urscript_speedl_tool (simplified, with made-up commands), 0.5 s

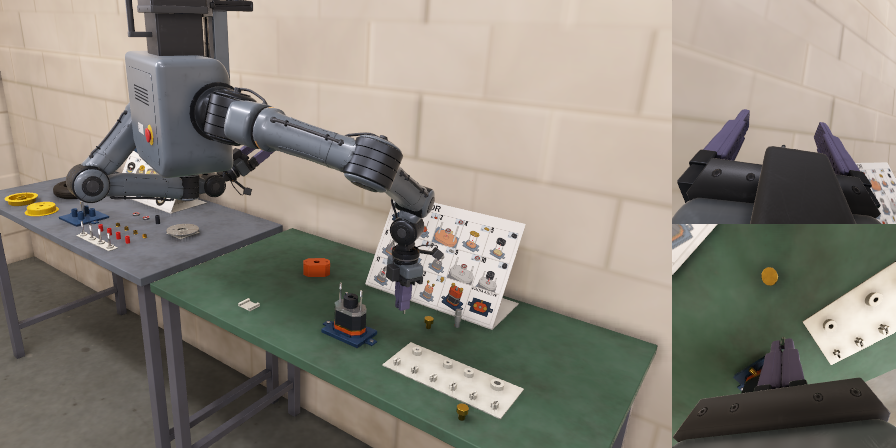R 185 693 1281, 1 100 0, 45 0 -89, 5. L -223 394 1771, 73 -51 45, 52 0 -85, 94. Base. Camera 1640, 1 35 94, 100 -2 0

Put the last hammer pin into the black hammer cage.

right: speedl(in_tool([-0.155, -0.088, -0.165, 0.00, 0.00, 1.58]), a=5)
right: rq_move(254)
left: speedl(in_tool([0.000, 0.000, 0.000, 0.00, 0.00, 0.00]), a=5)
left: rq_move(0)
set_base([0.000, 0.000, 0.000])
